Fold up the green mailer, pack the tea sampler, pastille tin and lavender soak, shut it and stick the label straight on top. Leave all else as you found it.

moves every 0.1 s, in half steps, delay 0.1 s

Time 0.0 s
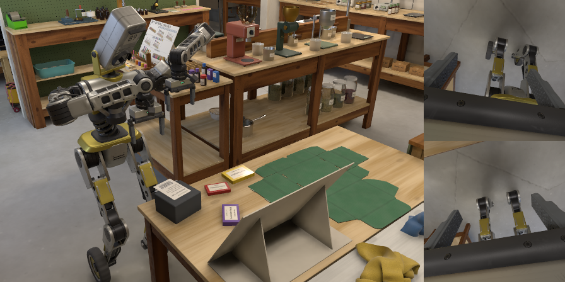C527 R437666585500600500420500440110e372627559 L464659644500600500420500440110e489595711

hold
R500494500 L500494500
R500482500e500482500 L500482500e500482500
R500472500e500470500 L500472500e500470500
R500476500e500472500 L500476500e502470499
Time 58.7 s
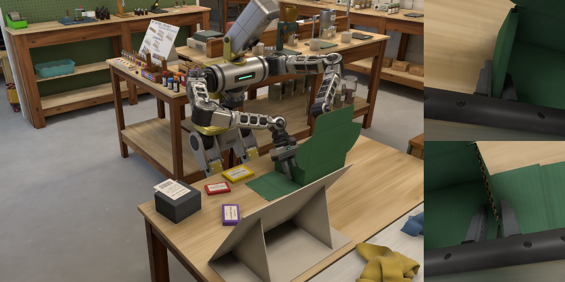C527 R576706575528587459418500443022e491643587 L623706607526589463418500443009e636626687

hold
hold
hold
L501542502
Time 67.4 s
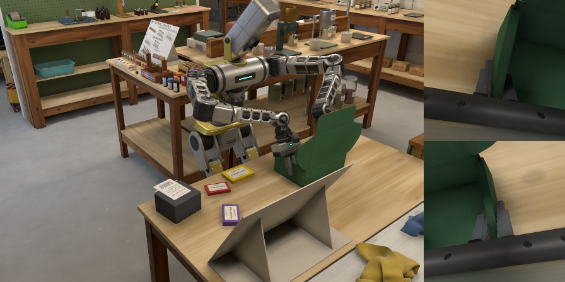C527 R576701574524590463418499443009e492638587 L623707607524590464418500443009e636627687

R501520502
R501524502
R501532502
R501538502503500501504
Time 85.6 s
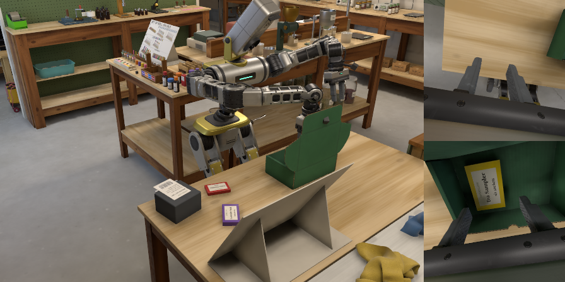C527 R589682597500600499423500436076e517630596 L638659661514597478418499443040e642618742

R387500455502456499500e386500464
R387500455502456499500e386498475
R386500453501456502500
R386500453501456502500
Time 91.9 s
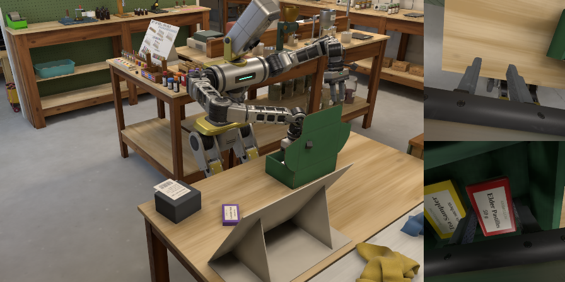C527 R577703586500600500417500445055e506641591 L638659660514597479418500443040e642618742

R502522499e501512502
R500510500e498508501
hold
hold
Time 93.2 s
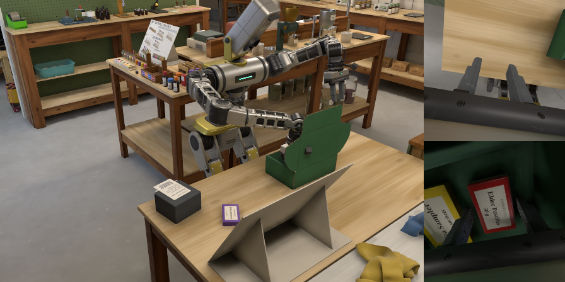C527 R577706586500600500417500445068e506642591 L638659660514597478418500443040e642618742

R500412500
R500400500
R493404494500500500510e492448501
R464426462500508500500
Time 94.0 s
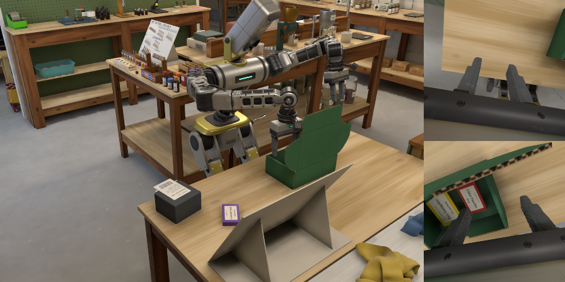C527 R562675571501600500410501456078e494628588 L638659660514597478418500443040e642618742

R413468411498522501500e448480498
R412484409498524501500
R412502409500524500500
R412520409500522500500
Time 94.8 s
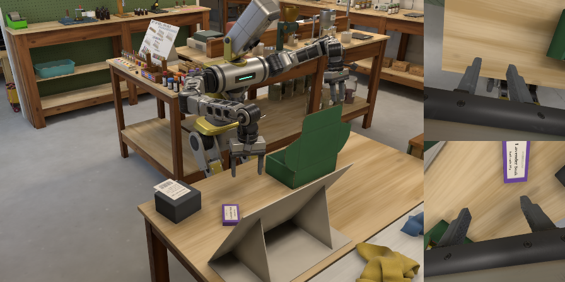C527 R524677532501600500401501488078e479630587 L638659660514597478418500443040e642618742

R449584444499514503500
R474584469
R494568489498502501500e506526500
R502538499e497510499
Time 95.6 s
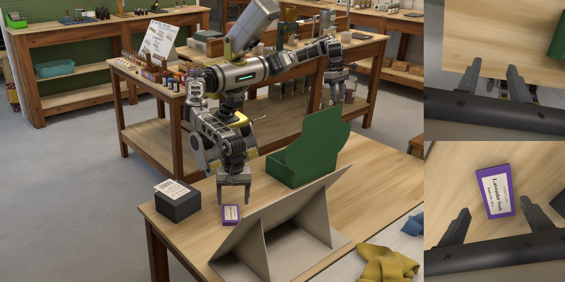C527 R515696522500600500400500497078e483638587 L638659660514597479418500443040e642618742

R492548496500504500500
R492552496
R497542497
R500532500
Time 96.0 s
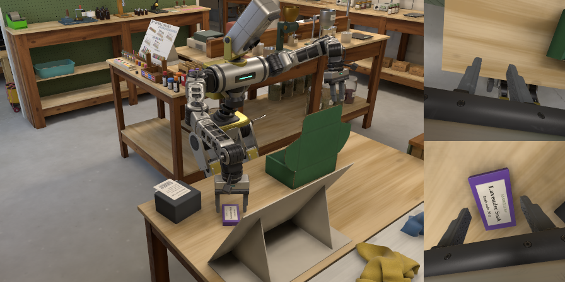C527 R513705521500600500400500499078e484642587 L638659660514597478418500443040e642618742

R500524500
R500512500
R500504500500500500471
hold
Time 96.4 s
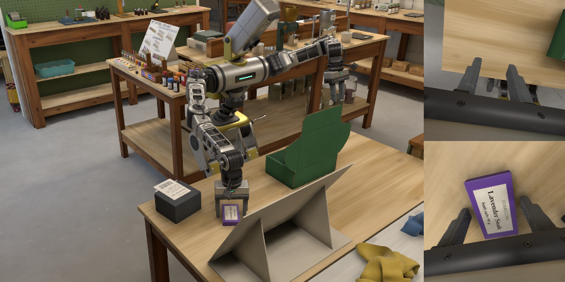C527 R514709521500600500400500499078e485645587 L638659660514597478418500443040e642618742

hold
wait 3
R500498500
R500486500
R500472500
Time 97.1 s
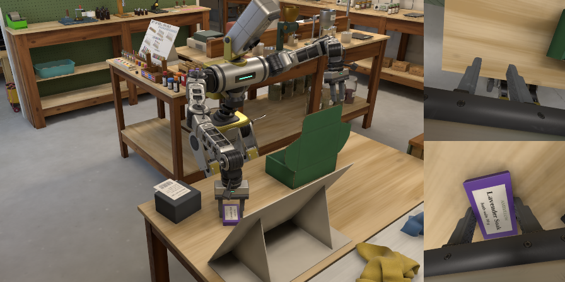C527 R513709521500600500400500499057e485645587 L638659660514597479418500443040e642618742

R500452500
R501434502
R501410508
R503396518500498500500
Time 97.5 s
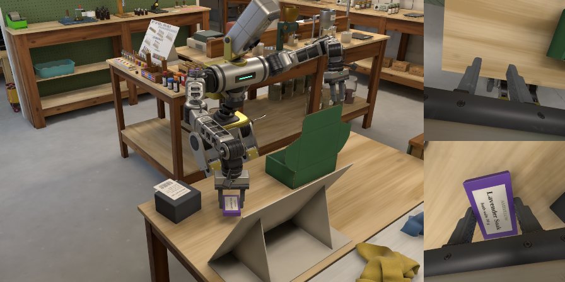C527 R513697521500600500400500499057e483640587 L638659660514597479418500443040e642618742

R502412540500494500500e446454503
R502440563502490499500
R502458580502488499500
R508464595502486499500
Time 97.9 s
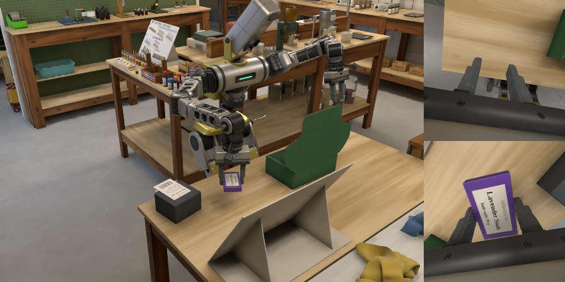C527 R514680532500600499400500493057e471632588 L638659660514597479418500443040e642618742

R509470610503484501500
R508472617502482499500
R508472619502482499500e451492518
R511474620503482501500e465490515
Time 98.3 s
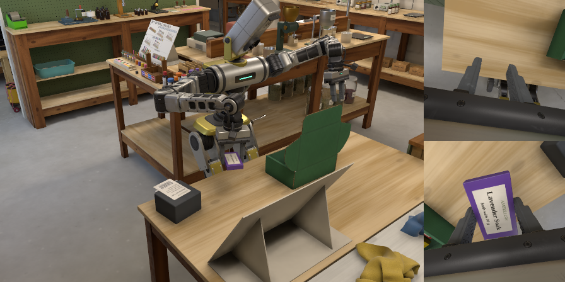C527 R516673555500600499402500481057e456630592 L638659660514597479418500443040e642618742

R522478616503482501500e482490509
R549488601502482499500e513492495
R578500582502482499500e551490481
R603514558502484499500e584490473
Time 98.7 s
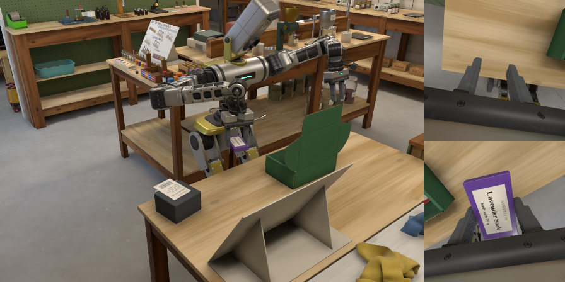C527 R523669578500600499405500468057e452628593 L637659660514597478418500443040e642618742

R615520538502486499500e599492474
R616522529502488499500
R618524529500488500500
R618524529499488498500
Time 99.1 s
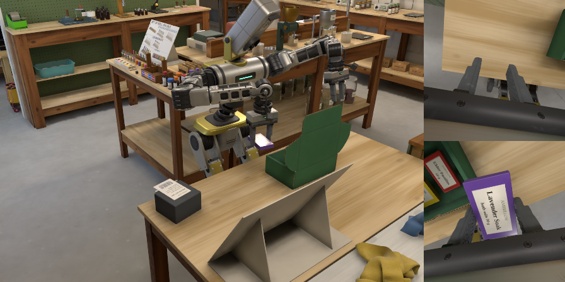C527 R547674587499600500409500459057e473626588 L638659660514597479418500443040e642618742

R618524529499488498500
R617524527499488498500e615504517
R617526527499488498500e617504527
R619524528499488498500e612510537
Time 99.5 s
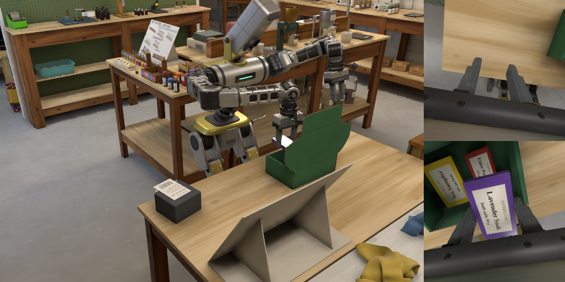C527 R573679593499600500413499451057e498628589 L638659660514597479418500443040e642618742

R610522527499488498500e609512545
R589518520499490498500
R561512514499494498500
R530506506
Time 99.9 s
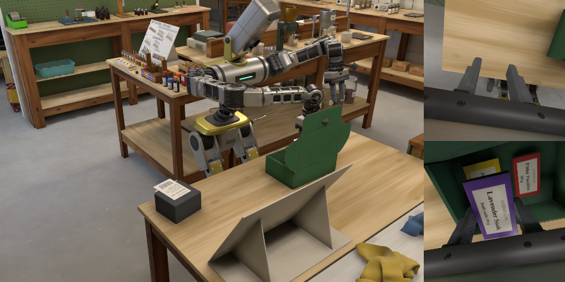C527 R594683599499600500417499444057e521630598 L638659660514597479418500443040e642618742

hold
hold
hold
R500518500
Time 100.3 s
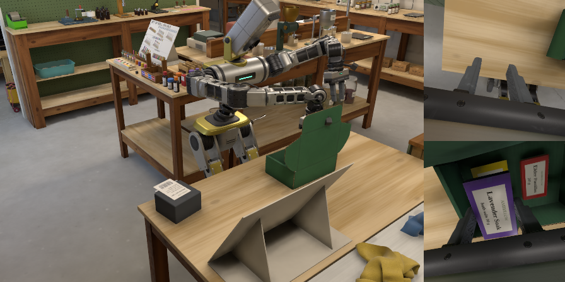C527 R596684599500600500417500444057e524631600 L638659660514597479418500443040e642618742

R500542500
R499564498
R499574498
R500564500
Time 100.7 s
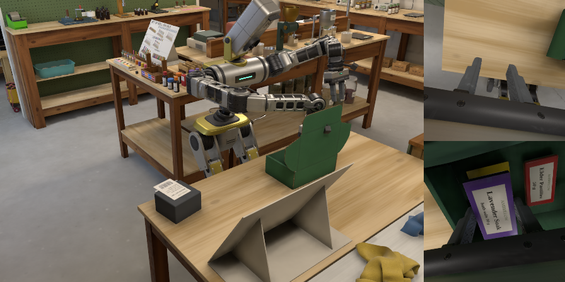C527 R596694599500600500417500444057e524635600 L638659660514597478418500443040e642618742

R500544500
R500528500e498508501
R500518500
R500508500
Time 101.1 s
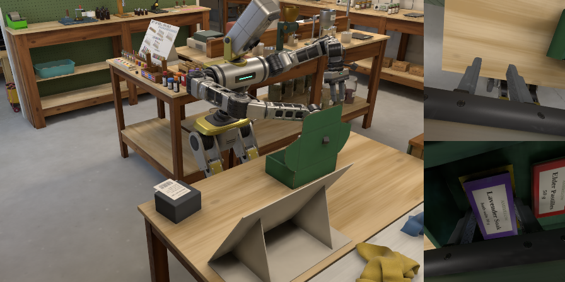C527 R596704599500600500417500444057e524641600 L638659660514597478418500443040e642618742

hold
hold
hold
R500500500500498500512
hold
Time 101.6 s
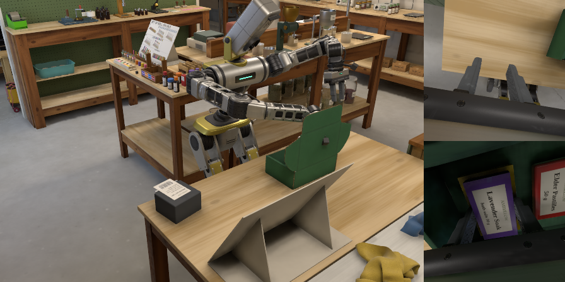C527 R596704599500600500417500444057e524641600 L638659660514597479418500443040e642618742

hold
hold
R500492500
R500476500
R500454500
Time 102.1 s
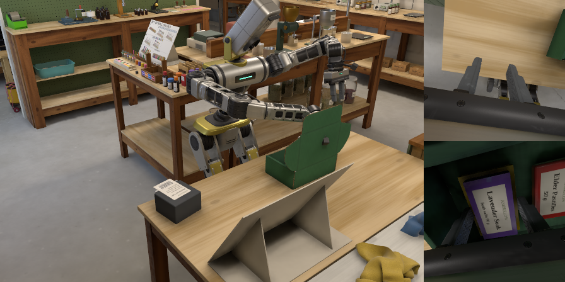C527 R596704599500600500418500443069e524641600 L638659660514597479418500443040e642618742

R500434500
R500422500
R500418500
R481428488500492496471e469456486
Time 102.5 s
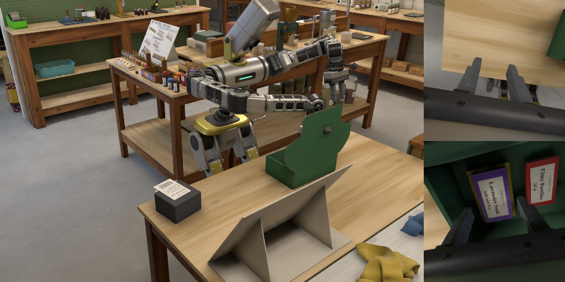C527 R596691599500600500418500443069e524635600 L638659660514597478418500443040e642618742

R445444463499474485500e417468456
R419456443498460477500 L500498487497508499500
R411460439497456475500 L502498465492524501500
R412460443498458477500 L506500442486544503500
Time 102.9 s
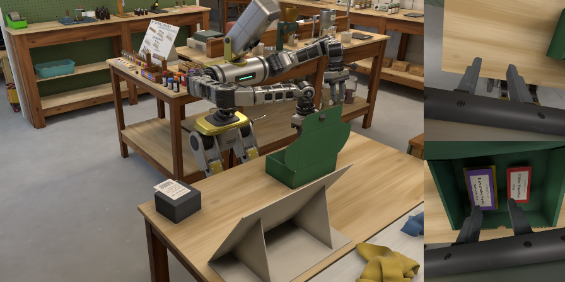C527 R586677592510599499429507430040e508628592 L638659659514596477416499445040e643618742

R412460443496458478500 L507500421479560506500e505498473
R412460443496456478500 L506498408477568507500
R412458443498456477500 L505498406475572507500
R420458440497454475500e407506507 L506498408475572507500
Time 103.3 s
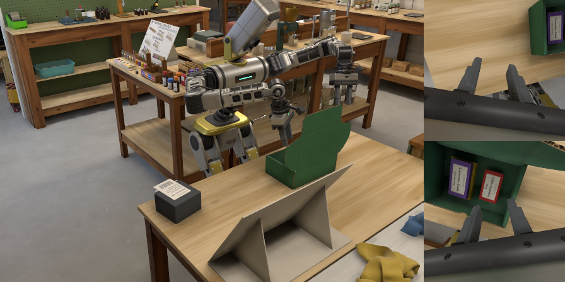C527 R567668579528596502458515411040e481630587 L639658644498593462402491484040e644618736

R430462432496446472500 L507498410474572505500
R453468426496438465500 L505498411472572506500
R486480422495432463500 L503498411472572506500
R508490431494436466500 L503500422476566505500e487520392
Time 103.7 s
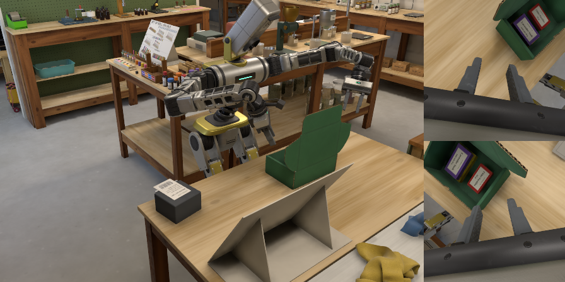C527 R552660565545588515499517401040e466633588 L640658624469584454409488539040e645622719

R516498447494448472500 L502504437482552504500e478514401
R516502458495458476500 L500504449484542504500
R518504463496462478500 L497506452486538503500
R525518480496472484500 L489518459490526502500
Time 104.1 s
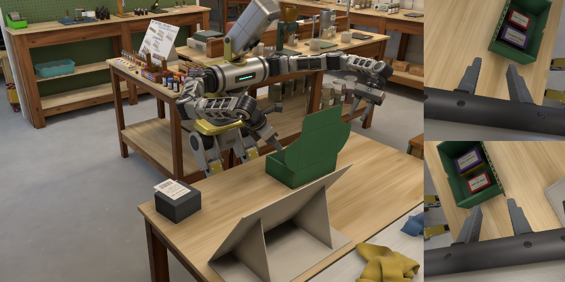C527 R554658552554577533542509410040e479635587 L640658609448576461434493575040e641626697

R527528498496482491500 L478530470494514500500
R519522506 L484522485
hold
hold
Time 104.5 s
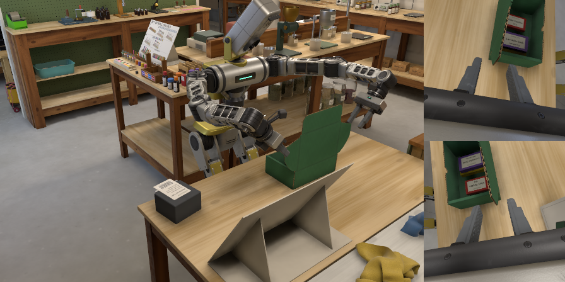C527 R559663550555573540556504417040e489636587 L637663603442573465445496583040e636630686

R500500500500500500500
R500500500
R501502502 L500502500
R509512507497500499500 L489512498497498499500
R519526516495498498500 L476526494495498498500
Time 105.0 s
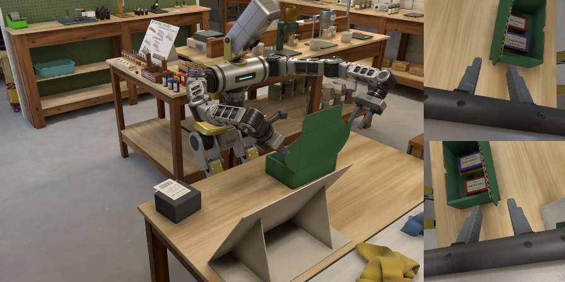C527 R559663550555573540556504417040e489637587 L637663602442573464444496583040e636630686

R525534521497498497500 L471534490
R526534518 L471536485
R520528514 L477528485
R515518511500500500460 L486518490500500500460
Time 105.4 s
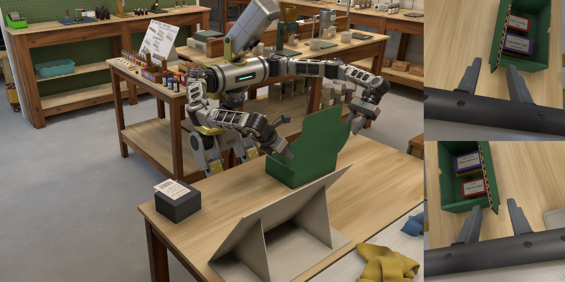C527 R564670554556573539556501417040e487641587 L631670600443573462444499583040e638633689

R507508506 L494508496
L497502499
hold
R500500500500502500500 L500500500500498500500
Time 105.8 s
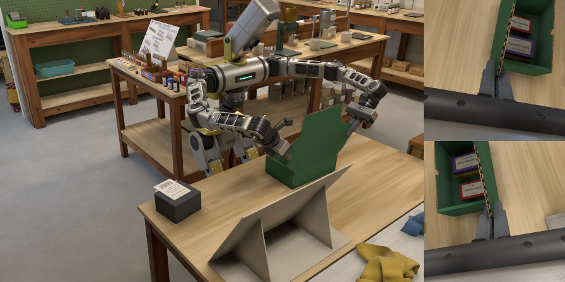C527 R566672556556573539556501417002e487643587 L629672599443573462444499583002e638634688

R498500505500518500500e459502498 L496500506500482500500e517486534
R494500513500536500500 L491500510499464498500
R491502521497550499500 L485500516499448498500
R491502527497560499500 L478500517499440498500
